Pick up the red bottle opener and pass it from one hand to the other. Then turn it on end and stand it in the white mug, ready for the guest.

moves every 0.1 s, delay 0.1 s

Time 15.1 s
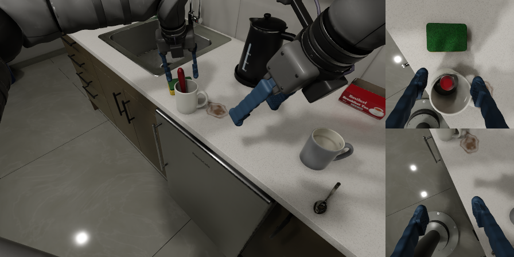C548 R528569322479590538588500547071e621527279 L491599397508596528599490507070e414538335

L493450475
L493451473
L494458475
L494467479
L496478485
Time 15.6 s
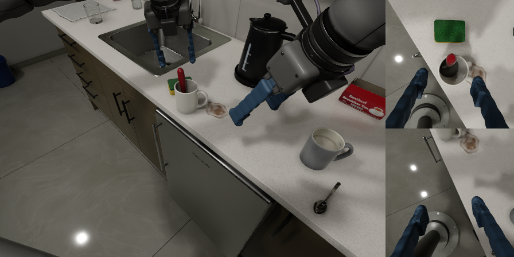C549 R528566322479590538588500548071e622524280 L488577387508595529599489507070e409524331

L498488491
hold
hold
hold
hold
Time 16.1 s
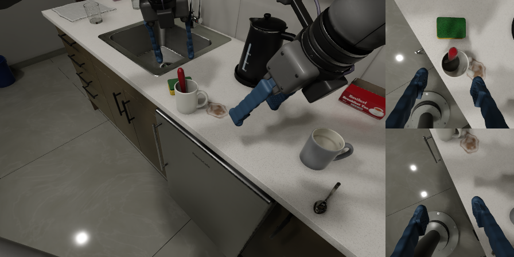C549 R528566322479590538588500548071e622524280 L487572384508596528599490507070e408521329

hold
hold
hold
hold
hold
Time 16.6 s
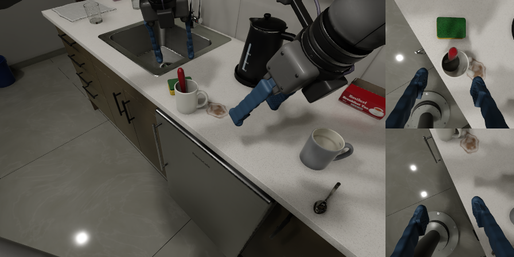C548 R528569322479590538588500547071e621527279 L487575384508596528599490507070e407524329

done
